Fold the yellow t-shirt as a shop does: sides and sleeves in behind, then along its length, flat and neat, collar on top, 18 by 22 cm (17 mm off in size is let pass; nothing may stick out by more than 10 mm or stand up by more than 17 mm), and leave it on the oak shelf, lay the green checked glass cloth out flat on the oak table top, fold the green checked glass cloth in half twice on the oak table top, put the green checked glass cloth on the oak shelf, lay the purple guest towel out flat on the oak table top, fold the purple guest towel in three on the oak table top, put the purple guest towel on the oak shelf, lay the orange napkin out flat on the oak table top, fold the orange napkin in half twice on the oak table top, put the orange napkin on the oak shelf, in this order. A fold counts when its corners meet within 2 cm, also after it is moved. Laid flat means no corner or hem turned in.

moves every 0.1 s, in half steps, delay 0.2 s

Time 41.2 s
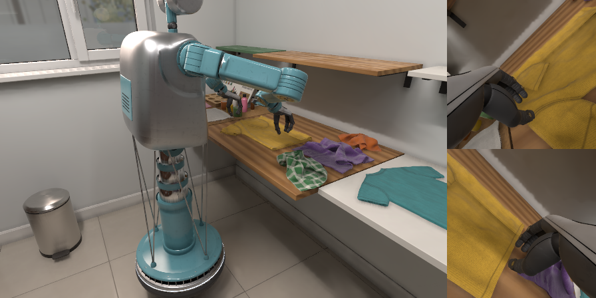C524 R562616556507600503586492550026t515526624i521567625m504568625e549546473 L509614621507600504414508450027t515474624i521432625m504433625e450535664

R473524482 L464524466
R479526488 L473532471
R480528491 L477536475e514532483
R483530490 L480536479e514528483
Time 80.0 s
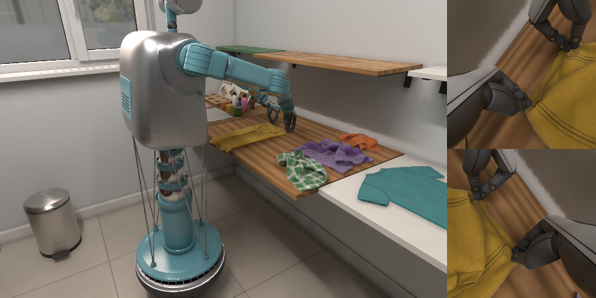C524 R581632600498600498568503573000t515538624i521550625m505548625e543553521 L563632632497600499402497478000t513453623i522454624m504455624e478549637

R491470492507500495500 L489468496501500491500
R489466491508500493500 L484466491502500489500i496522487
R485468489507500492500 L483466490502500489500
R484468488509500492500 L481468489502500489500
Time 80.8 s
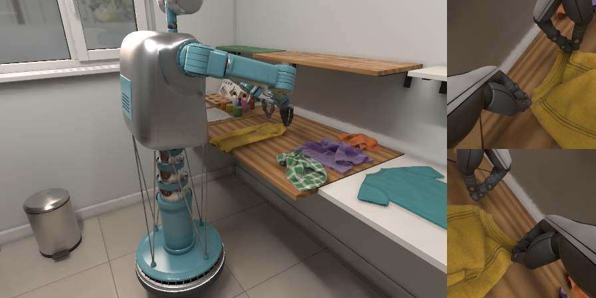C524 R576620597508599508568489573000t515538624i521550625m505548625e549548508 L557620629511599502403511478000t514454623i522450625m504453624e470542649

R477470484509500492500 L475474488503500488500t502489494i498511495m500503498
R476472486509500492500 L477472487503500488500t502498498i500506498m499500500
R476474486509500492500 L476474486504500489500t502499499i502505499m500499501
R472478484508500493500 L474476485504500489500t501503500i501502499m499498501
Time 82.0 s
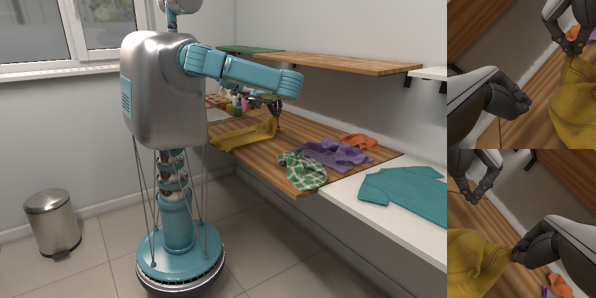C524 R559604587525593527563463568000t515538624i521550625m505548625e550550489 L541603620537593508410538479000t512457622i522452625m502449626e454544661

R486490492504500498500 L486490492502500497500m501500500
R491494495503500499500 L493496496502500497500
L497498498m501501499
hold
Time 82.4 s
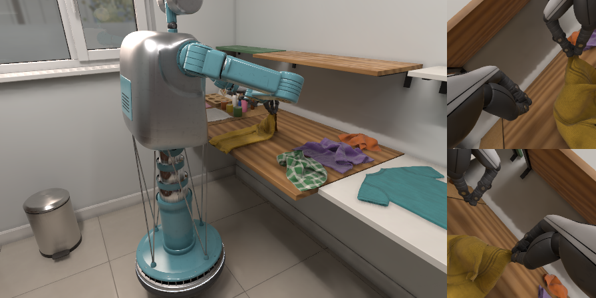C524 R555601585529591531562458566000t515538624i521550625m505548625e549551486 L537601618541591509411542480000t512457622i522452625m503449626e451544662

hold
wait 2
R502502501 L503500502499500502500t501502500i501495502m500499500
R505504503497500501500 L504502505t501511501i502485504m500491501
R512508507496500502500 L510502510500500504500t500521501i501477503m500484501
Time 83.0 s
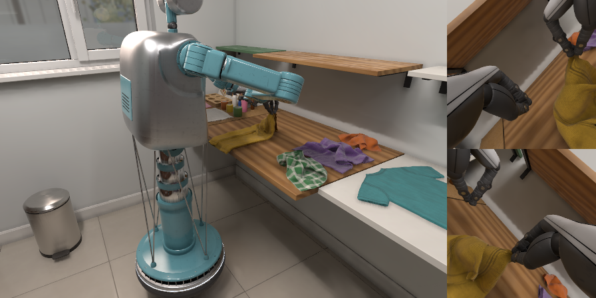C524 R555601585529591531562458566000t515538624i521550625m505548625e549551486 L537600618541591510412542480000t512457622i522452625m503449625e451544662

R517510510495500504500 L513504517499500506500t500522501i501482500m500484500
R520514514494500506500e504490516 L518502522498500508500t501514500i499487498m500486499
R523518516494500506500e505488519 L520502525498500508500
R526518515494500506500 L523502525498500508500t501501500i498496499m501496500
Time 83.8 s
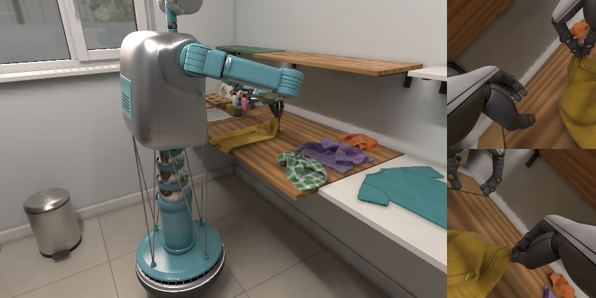C524 R563607590522595524565467569000t515538624i521550625m505548625e550549491 L544602625532594507408533479038t514480623i522427626m504428626e453540662

R526518515494500506500 L521504524498500508500t501499501i499501500
R524518514493500508500 L520506521497500510500
R523520513493500508500 L521510516498500511500
R520522514492500507500 L521512512498500511500
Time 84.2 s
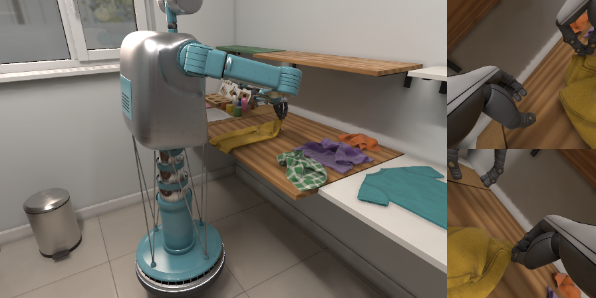C524 R569611593517597519566474571000t515538624i521550625m505548625e550548496 L548603631525597506406526478037t515479625i521427626m504428626e455536661

R521524512492500507500 L522514510498500511500
R518526513492500507500 L521516507498500511500
R518526513493500508500 L520516505496500511500
R519526511493500508500e494494534 L520516505496500511500
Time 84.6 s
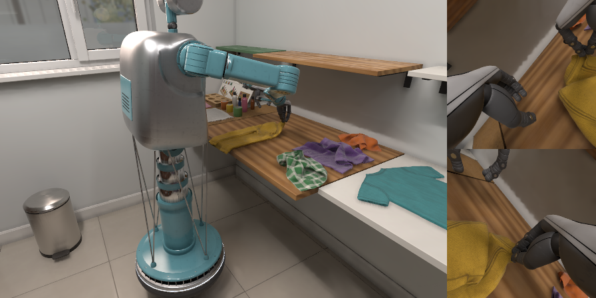C524 R573616595512598513567483572000t515538624i521550625m505548625e550547502 L552606633517598504404518478036t515479625i521428626m504428626e460534659

R519526511491500508500e493494535 L520516505498500511500
R519526511491500508500e492500537 L520518505498500511500
R519528511492500507500 L520518505498500511500e531496474
R517526510492500507500 L521518503497500510500
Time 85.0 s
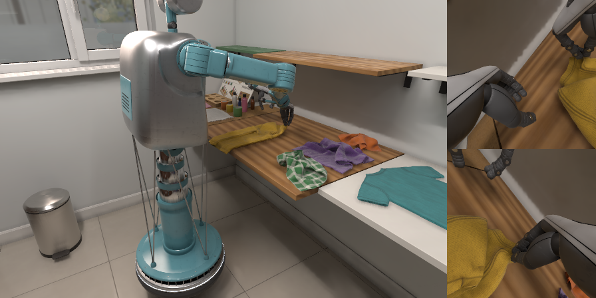C524 R577621597506600506568491573000t515538624i521550625m505548625e549547509 L556609634509600502403509478036t515479625i521428626m504428626e466534654

R513528510492500507500 L519520499498500508500
R511528509493500508500 L514524496499500506500
R509526505494500506500 L510520494500500504500
R505516503495500504500 L507516495
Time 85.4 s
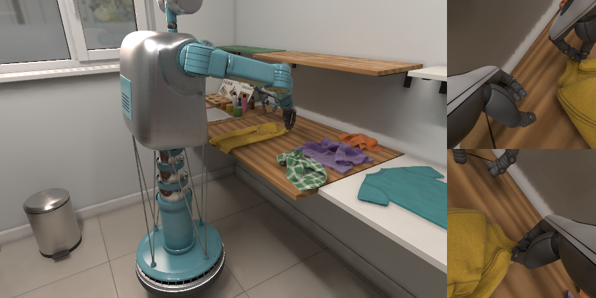C524 R580627599500600500568500573000t515538624i521550625m505548625e546548516 L560614634502600500402502478036t515479625i521428626m504428626e472534649

R503508502 L504510498
L503504499500500500500
R500502500 L501500498
hold
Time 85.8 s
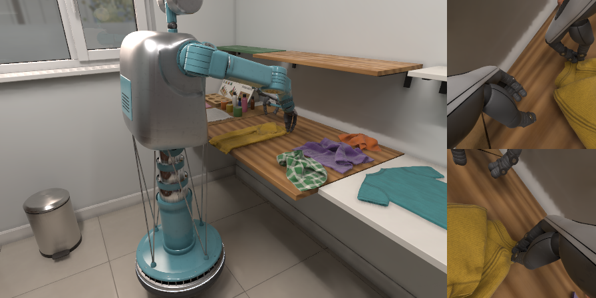C524 R581631600497600497568504573000t515538624i521550625m505548625e544551521 L561617634500600500402500478036t515479625i521428626m504428626e474537646

hold
R501498498
R502498497
R502494492
R503490488
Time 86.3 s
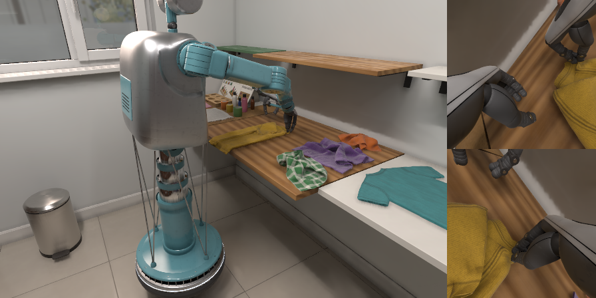C524 R581631600498600497568503573000t515538624i521550625m505548625e544551521 L561617633500600500402500478036t515479625i521428626m504428626e474537646

R504488484
R504488484
R505488482
R506492481
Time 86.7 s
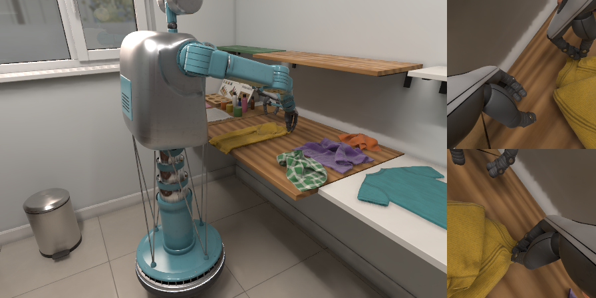C524 R582629597498600497568503573000t515538624i521550625m505548625e545550518 L561617633500600500402500478036t515479625i521428626m504428626e474537646

R507496479
R507498479
R507498479
R507500479e506490485
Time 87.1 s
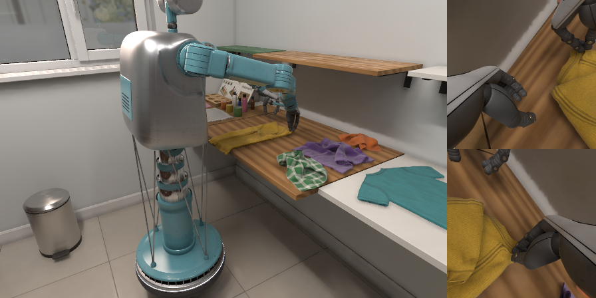C524 R583627593498600498568503573000t515538624i521550625m505548625e547548513 L561617633500600500402500478036t515479625i521428626m504428626e474537646

R507500479
R509500480
R509500480
R505500482
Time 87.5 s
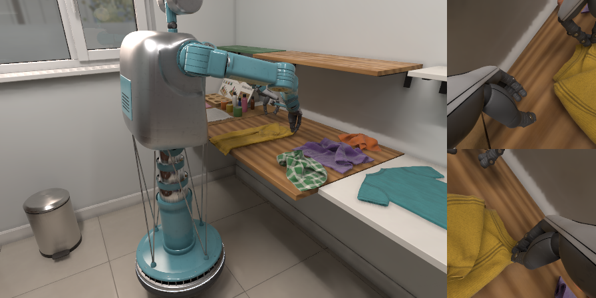C524 R584627589498600498568503573000t515538624i521550625m505548625e549546510 L561616633500600500402500478036t515479625i521428626m504428626e474537646

R504500489
R503500495
R501500498
hold
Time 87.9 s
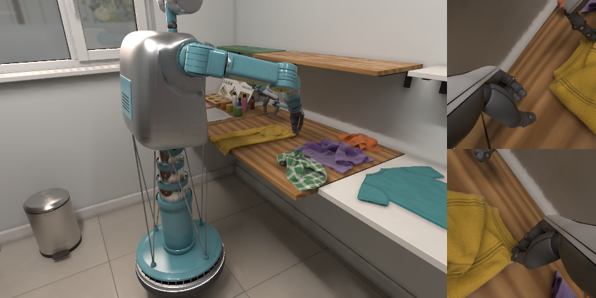C524 R586627585498600498568503573000t515538624i521550625m505548625e549546506 L561617633500600500402500478036t515479625i521428626m504428626e474537646

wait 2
L504502498
L507504492
R500502500 L513508485500504500500
L520510477
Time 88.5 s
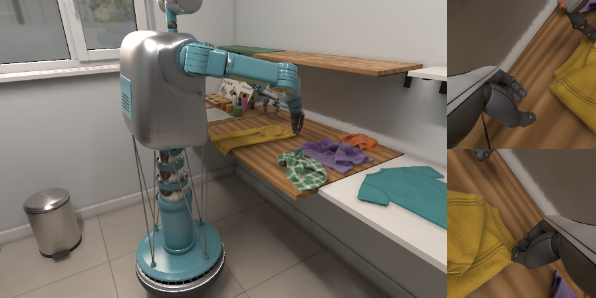C524 R586627585498600497568503573000t515538624i521550625m505548625e549546506 L562617633500600500402500478036t515479625i521428626m504428626e474537646

R500504500 L525514468500506500500
R502504501 L530516464500506500500
R502504501 L531518462500508500500
R500504500 L530518464500506500500
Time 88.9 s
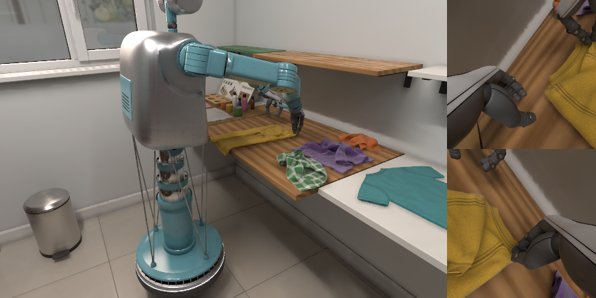C524 R586627585498600497568503573000t515538624i521550625m505548625e549546506 L565619629500600500402500481036t515479625i521428626m504428626e478540641

R500504500 L526520471500504500500
R500504500 L520520477500504500500
R500506500 L514522483
R500506500 L509522489
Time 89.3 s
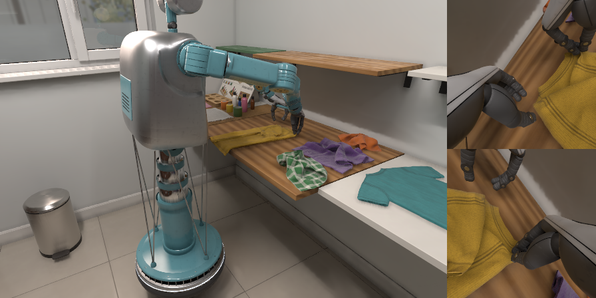C524 R586628585498600497568503573000t515538624i521550625m505548625e549547507 L572623621500600500401500485036t515479625i521428626m504428626e482545631

R502504501 L506522494
R502504501 L502522497501500498500
R500504500 L501520498
R501504498 L500518500
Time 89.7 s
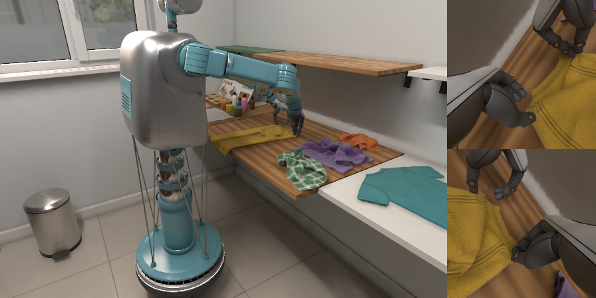C524 R586629585498600497568503573000t515538624i521550625m505548625e549548507 L574628618499600500401499487036t515479625i521428626m504428626e484550625

L501516503
R500502500 L499514502
L500510500
R500502500 L500508500t500500499e497516494
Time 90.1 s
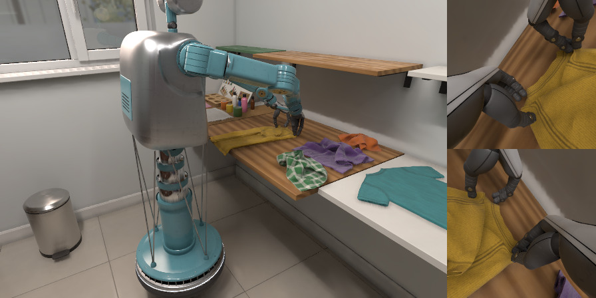C524 R587630585498600497568503573000t515538624i521550625m505548625e549548507 L574631618500600500401500487036t515479625i521428626m504428626e484553622

Le497514498
hold
hold
hold
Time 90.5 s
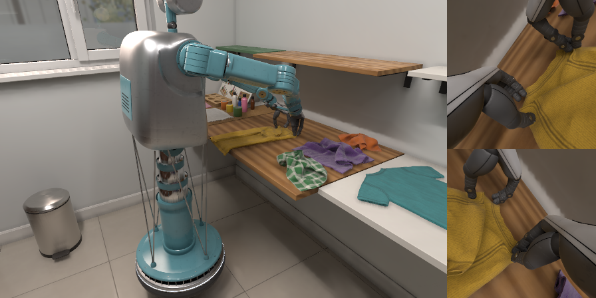C524 R586630585498600497568503573000t515538624i521550625m505548625e549549507 L574632618500600500401500487036t514479624i521428626m504428626e484555621

L496506500t501496501i500506500m500506500
L494506499
L493506500i500507500m500506500
L493508500t501495500i500507500m500506500e490510513
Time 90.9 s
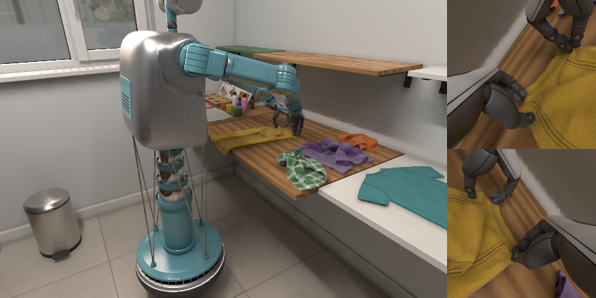C524 R586630585498600497568503573000t515538624i521550625m505548625e549548507 L573632618500600500401500487032t514477624i521430626m504430626e484555621

L491508499t501495500i500506500m500506500
L491508499t501495500i500507500m500506500
R502500501 L493508500t501496500i500507499m500506499
L491508499t501496500i500507499m500506499
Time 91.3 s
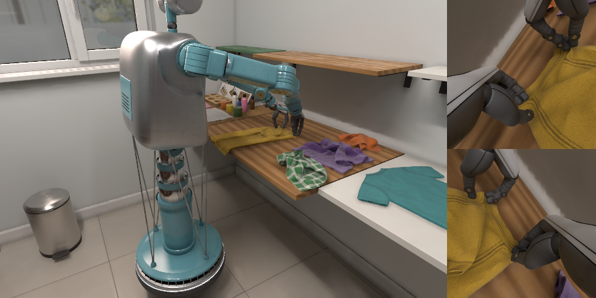C524 R586630585498600497568503573000t515538624i521550625m505548625e549549507 L572632618500600500401500487018t514472624i521438626m504438626e482556624

L491508499t501496500i500506500m500506500
L493508500t501496500i500505500m500505500
Lt501496500i500506500m500505500
L496508500i500507499m500506500
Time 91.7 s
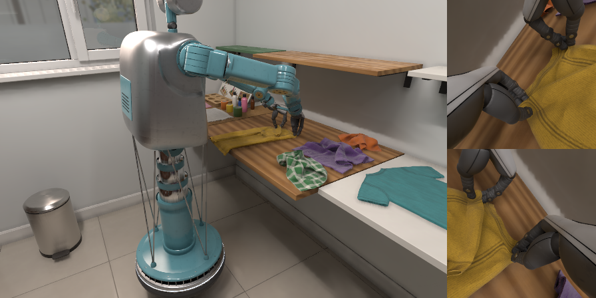C524 R586630585498600497568503573000t515538624i521550625m505548625e549548507 L571632618500600500401500487007t515467624i521445626m504444626e481555627

Lt500495500i500507498
Lm500506499
Lt501492498i499506498m500504498
Lt503476491i498516493m501510495
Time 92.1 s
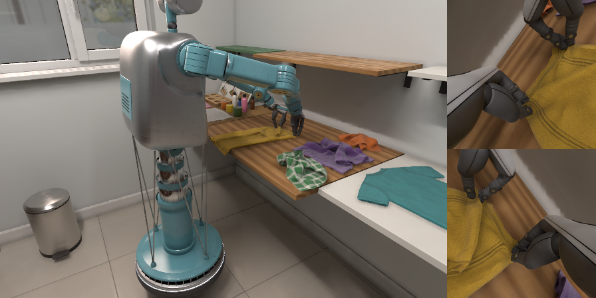C524 R586630585498600497568503573000t515538624i521550625m505548625e549548507 L571632618500600500401501487001t515466625i521451625m504448626e481555628

Lt505464482i497524487m501514492
Lt506460479i497527484m501515491
Li497527485
hold
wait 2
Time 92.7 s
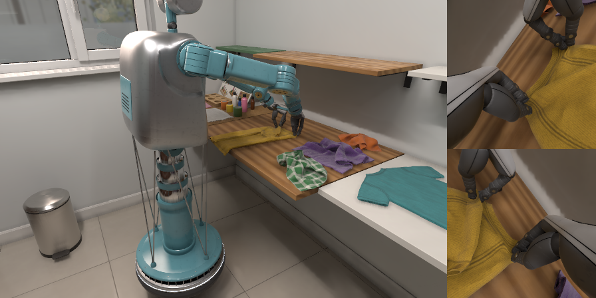C524 R586630585498600497568503573000t515538624i521550625m505548625e549548508 L570632618500600500401500487000t515464624i521451625m505449626e481555628

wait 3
R499500502 L496506502
R500500504 L495506504
R498500508 L493502508500498500500
R496500511501500498500 L490498510
R495500518502500497500 L488496514500496500500
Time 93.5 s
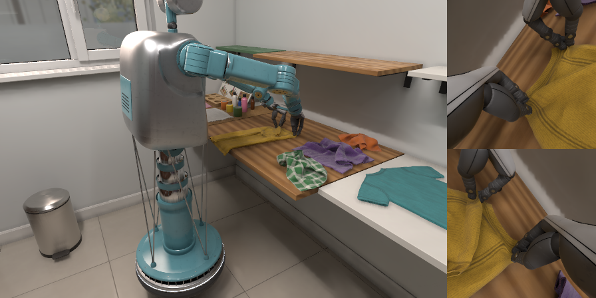C524 R586630586498600497568503573000t515538624i521550625m505548625e549549508 L570632618500600500401500487000t515464624i521451625m505449626e481555628

R494498519504500498500 L488492516
R494498519 L487490518500496500500
R492500518501500498500 L488490516
R492500518501500498500 L488494516499496502500
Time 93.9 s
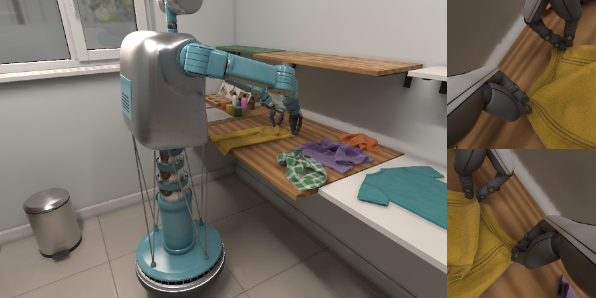C524 R585630589499600499568501573000t515538624i521550625m505548625e548549510 L568631621500600500401500484000t515464624i521451625m505449626e479554633

R494500519 L488496516
R494500519 L487498518500496500500
R491500520 L486498517
R491500520 L486500517500496500500
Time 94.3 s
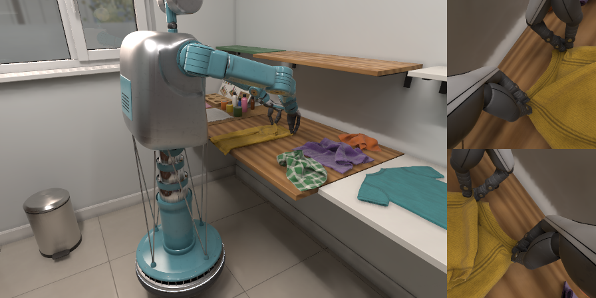C524 R584630593500600500568500573000t515538624i521550625m505548625e547550513 L565629625500600500402500482000t515464624i521450625m505450626e477553637

R492500518 L488500516
R492500518 L488500516500498500500
R494500515 L489498515500498500500e493492512
R494500510 L492498509e498492508
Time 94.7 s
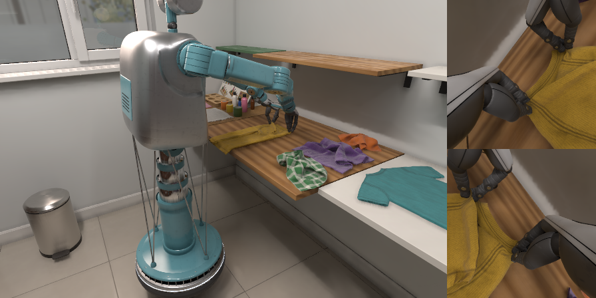C524 R582630598500600500568500573000t515538624i521550625m505548625e546551516 L562629628500600500402500479000t515464624i521450625m505450626e474552641

R496500507 L495500504500498500500
hold
hold
hold
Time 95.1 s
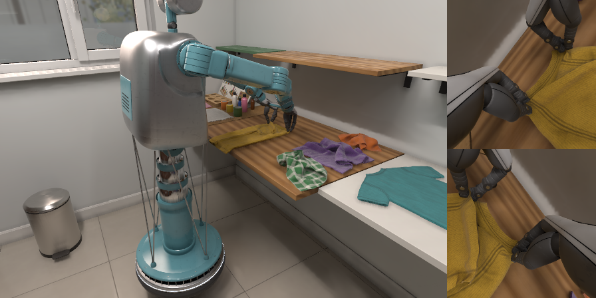C524 R581630600500600500568500573000t515538624i521550625m505548625e545551518 L561629630500600500402500478000t515464624i521450625m505450626e473551643

R501496498 L500498500
R499492497501500498500 L498494499501500498500
R495486497504500498500e510486487 L495486497502500497500
R490480494505500496500e514482480 L491478495501500494500
R488472493506500494500 L490472494502500492500
